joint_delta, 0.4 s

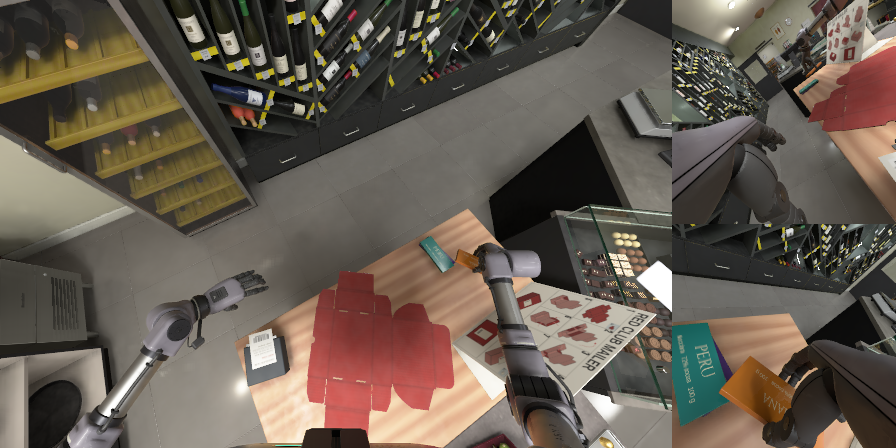R joints 1 32 81 20 -61 27, 429 -526 962, -20 9 -98, 86 -47 -22, 53, tips 15 11 124, 23 79 125, 5 79 125, -12 42 56, -28 40 51. L joints -34 45 123 74 -42 -51, 300 281 1027, 14 -20 -97, -56 80 -24, 96, tips 15 12 123, 26 -105 124, 5 -106 125, -16 -106 122, -40 -102 103. Torso joints 695. Base. Head 0 66. Camera 219 0 1785, 41 0 -91, 0 -100 0

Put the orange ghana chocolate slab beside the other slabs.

R501393530274477703485t501518498i499490499m500490498r500499500l500500500 L500501500501501500500 B500500500 E500500
